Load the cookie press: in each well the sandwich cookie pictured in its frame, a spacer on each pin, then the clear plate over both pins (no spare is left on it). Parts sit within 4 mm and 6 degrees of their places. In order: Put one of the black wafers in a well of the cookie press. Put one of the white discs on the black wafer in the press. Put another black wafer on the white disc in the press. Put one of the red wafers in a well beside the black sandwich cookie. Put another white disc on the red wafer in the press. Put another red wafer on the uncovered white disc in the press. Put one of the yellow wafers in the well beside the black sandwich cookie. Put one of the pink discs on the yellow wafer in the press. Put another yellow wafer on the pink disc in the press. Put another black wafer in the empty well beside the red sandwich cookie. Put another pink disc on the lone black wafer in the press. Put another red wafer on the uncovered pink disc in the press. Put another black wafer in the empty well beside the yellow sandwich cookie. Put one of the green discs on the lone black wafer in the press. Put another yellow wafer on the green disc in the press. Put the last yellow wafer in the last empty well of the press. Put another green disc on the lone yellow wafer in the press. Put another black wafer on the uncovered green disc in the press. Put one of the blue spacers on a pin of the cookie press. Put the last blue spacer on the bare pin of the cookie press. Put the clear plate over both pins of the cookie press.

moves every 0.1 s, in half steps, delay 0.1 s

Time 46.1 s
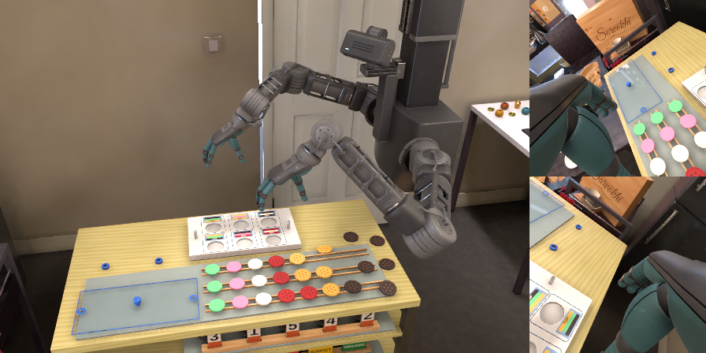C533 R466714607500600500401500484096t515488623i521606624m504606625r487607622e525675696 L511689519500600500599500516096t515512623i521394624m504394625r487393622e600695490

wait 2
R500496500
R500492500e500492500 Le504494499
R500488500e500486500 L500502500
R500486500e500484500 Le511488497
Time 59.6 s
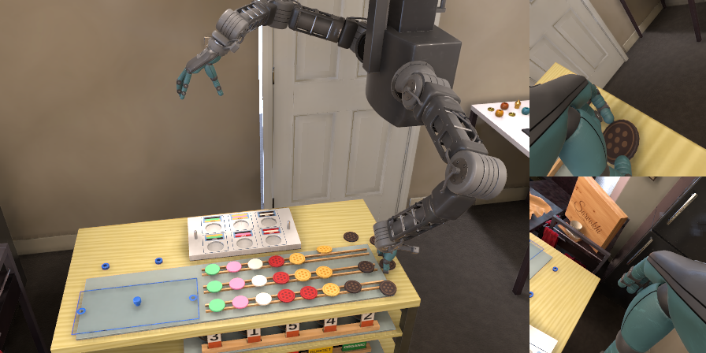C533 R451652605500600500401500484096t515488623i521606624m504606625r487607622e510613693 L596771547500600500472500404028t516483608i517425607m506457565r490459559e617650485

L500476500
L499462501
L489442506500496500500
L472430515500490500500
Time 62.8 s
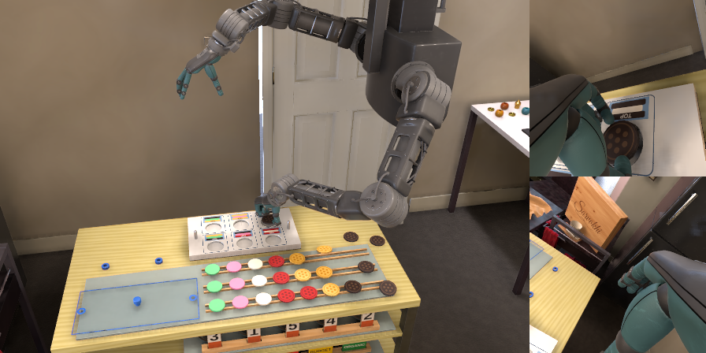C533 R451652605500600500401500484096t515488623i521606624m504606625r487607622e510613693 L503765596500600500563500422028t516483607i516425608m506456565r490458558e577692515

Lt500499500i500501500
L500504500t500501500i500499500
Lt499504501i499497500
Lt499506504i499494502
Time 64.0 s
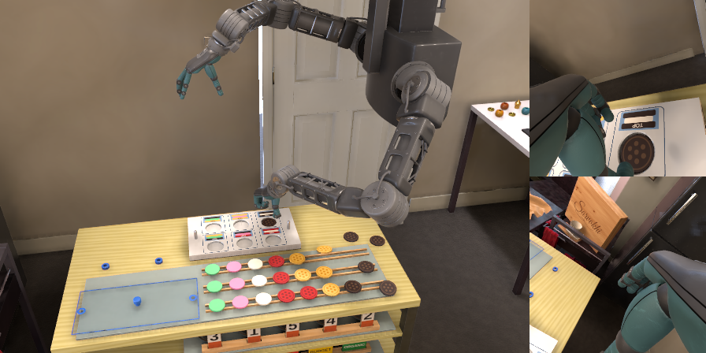C533 R451652605500600500401500484096t515488623i521606624m504606625r487607622e510613693 L502754596500600500563500422035t515488611i515418612m506456573r490460566e577688512

L500478500500500500500
L500492500
hold
hold
L500500500
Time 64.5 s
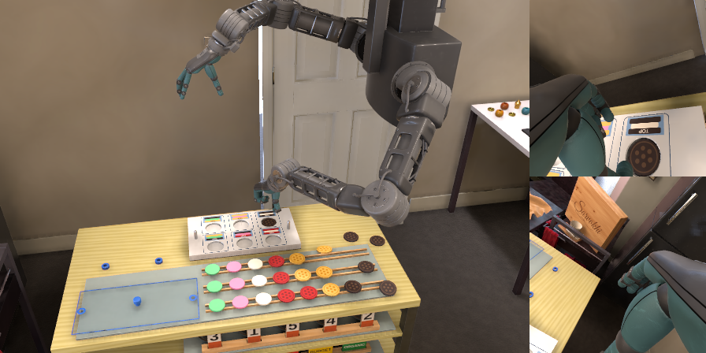C533 R451652605500600500401500484096t515488623i521606624m504606625r487607622e510613693 L502751596500600500563500422035t515487611i515418612m506457574r490460566e576688511

hold
Lt500502503i500497504m500500504
Lt503509510i502489511m499495523
Lt500517512i503481511m499472544
Lt500521509i507482507m500448544
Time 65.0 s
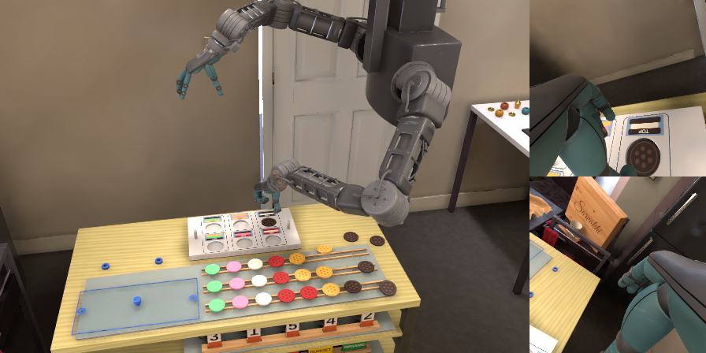C533 R451652605500600500401500484096t515488623i521606624m504606625r487607622e510613693 L502751596500600500563500422053t517496620i516406623m505451599r490460566e576688511

Lt499515503i506491502m501445526
Lt500507500i505496500m501463507
Lt499503499m501483500
hold
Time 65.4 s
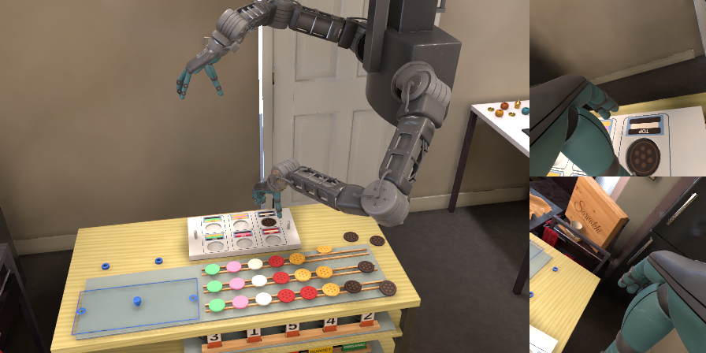C533 R451652605500600500401500484096t515488623i521606624m504606625r487607622e510613693 L502751596500600500563500422096t516511623i523396625m506396625r490460566e576688511

Lt499495501i501503501m500504500
L497502489t500483501i500512501m500512500
L494502475m500512500
L491504452t500487500i500510499m500512500
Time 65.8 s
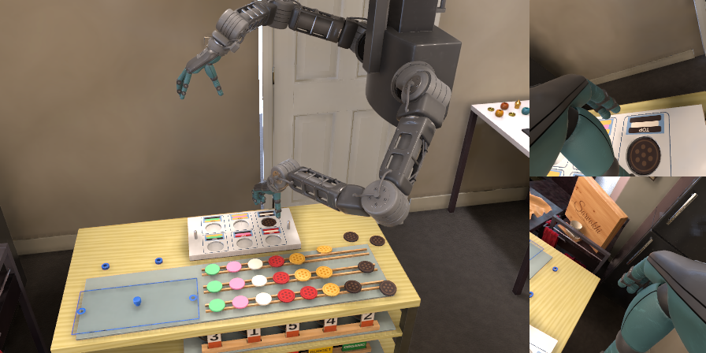C533 R451652605500600500401500484096t515488623i521606624m504606625r487607622e510613693 L502751595500600500563500422083t515501624i523404626m506403625r490460566e577687511

L487508435500502500500t500488500i500509499m500512500
L484512418500504500500t500492500i500511500m500512500e511468469
L483512408500504500500i500501500m500501500
L480512403500504500500t500492500i500502501m500501500r500500498
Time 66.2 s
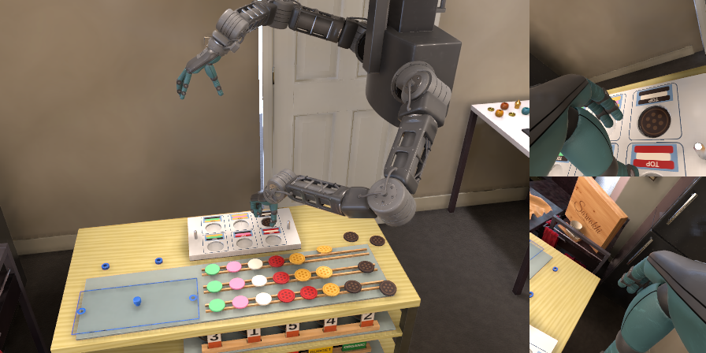C533 R451652605500600500401500484096t515488623i521606624m504606625r487607622e510613693 L499753578500600500561500421056t515487624i523416625m506417625r490460566e580681504

L481512401500506500500t500501500i500501500m500501500r500500501
L481512401t500498500i500504500m500505500r500500499
L481512404500504500500t500502500i500500499m500502500r500500501
L483514411499504499500i501500500
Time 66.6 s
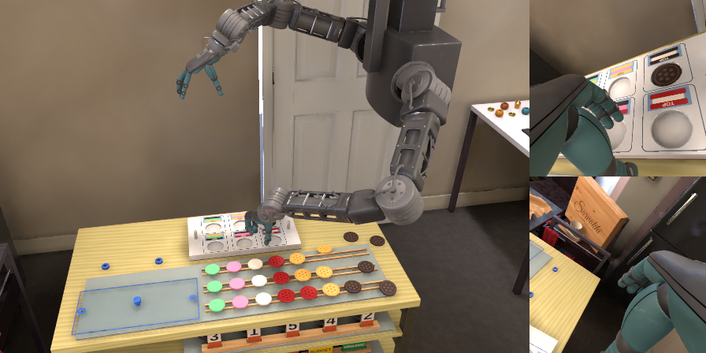C533 R451652605500600500401500484096t515488623i521606624m504606625r487607622e510613693 L495755557500600500559500419053t515485624i523417625m506419625r490460565e582677500

L486516422499506499500t500495500i500502500m500502500r500500499
L489516442t499500500i500501500m500501500r500500501
L494516463t500496500i500503500m500503500r500500499
L497510483t500503500i500503500m500501500r500500501
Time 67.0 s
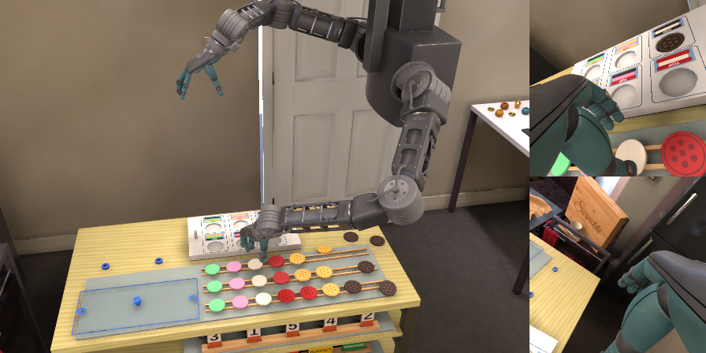C533 R451652605500600500401500484096t515488623i521606624m504606625r487607622e510613693 L492758545500600500556500417050t515483624i524418625m506420625r490460566e582677500

hold
L500502500
Lt500501500
hold
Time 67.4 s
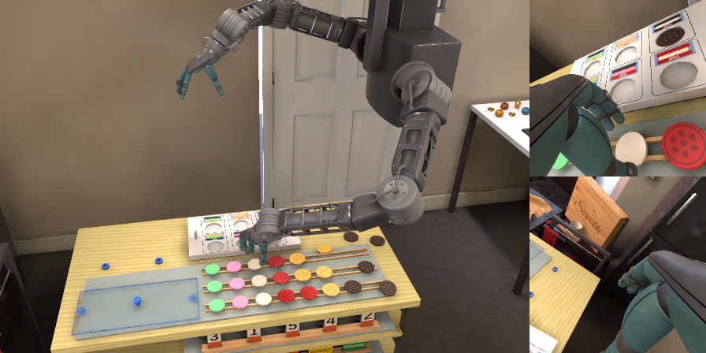C533 R451652605500600500401500484096t515488623i521606624m504606625r487607622e510613693 L492759544500600500556500417050t515486624i524421625m506421626r490460566e582677500

hold
L499514501
L499530501
L500532503500502500500
L500524500t500495500i500505500m500505500
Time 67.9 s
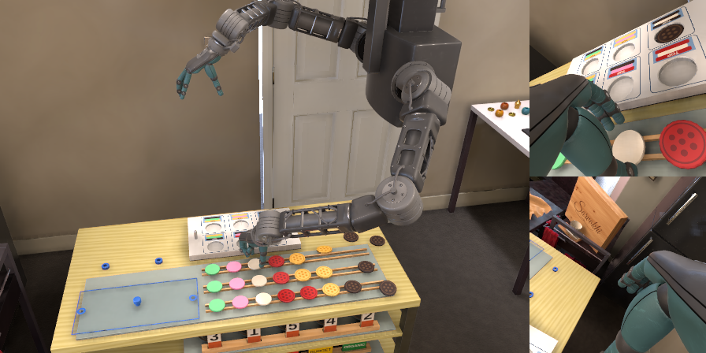C533 R451652605500600500401500484096t515488623i521606624m504606625r487607622e510613693 L492762544500600500556500417050t515486624i524421625m506421626r490460566e582679502

L500514500
L500508500t500495500i500505500m500505500
Lt500501500i500502500m500501500
L500500500t500496499m500502499r500500499
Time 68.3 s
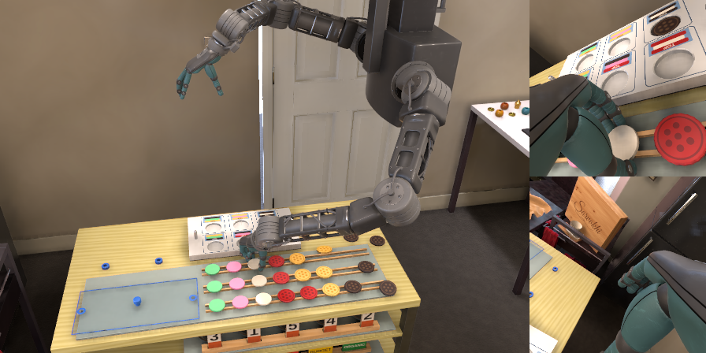C533 R451652605500600500401500484096t515488623i521606624m504606625r487607622e510613693 L492766544500600500556500417043t515482624i524425625m506425626r490460566e581681503

L501486501r500500497
L502472507t500495500i500501500
L506464531500498500500i500502500m500502500r500500497
L511466561500496500500r500499498e501484490
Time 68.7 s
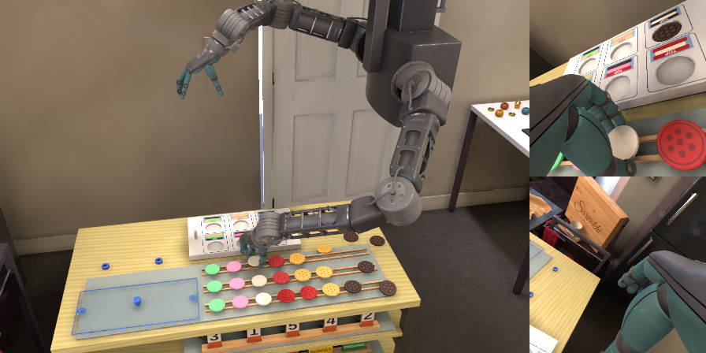C533 R451652605500600500401500484096t515488623i521606624m504606625r487607622e510613693 L492761547500600500556500417042t515482624i524425626m506425625r490460563e582679501

L517478589501496501500i500503500m500503500r500499498e494492497
L519488599501496501500
L523498606500496500500t500495499m500503499
L522498607500496500500
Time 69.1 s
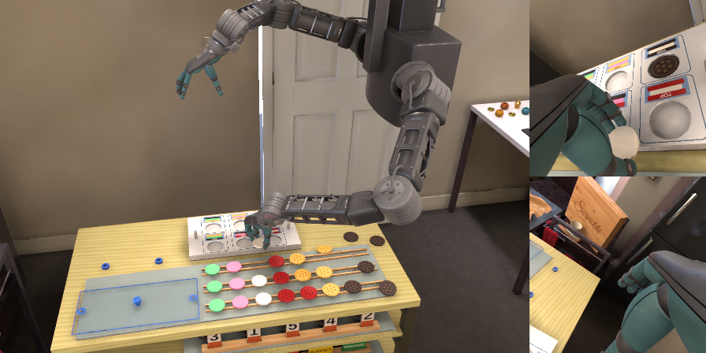C533 R451652605500600500401500484096t515488623i521606624m504606625r487607622e510613693 L496758566500600500559500419041t515482625i524426626m506426625r490459561e580679502

L522500607500496500500
L520502603500494500500
L520506597
L519510585501496501500
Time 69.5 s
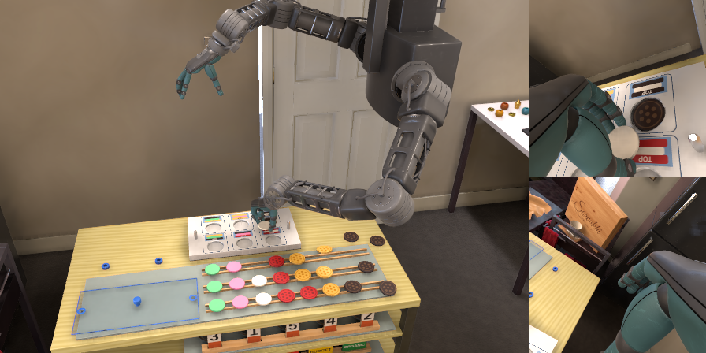C533 R451652605500600500401500484096t515488623i521606624m504606625r487607622e510613693 L500758586500600500561500421041t515481624i524426626m506426625r490459561e578684507

L512518556
L506522531500498500500
L502516510
hold
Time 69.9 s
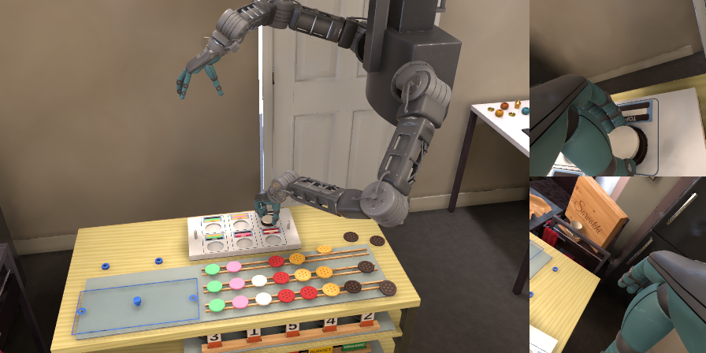C533 R451652605500600500401500484096t515488623i521606624m504606625r487607622e510613693 L503762596500600500563500422040t515481624i524426626m506426625r490459561e577690514

hold
hold
L500500500
L503500500t501497500m500502500
Lt500499500i500501500m500501500
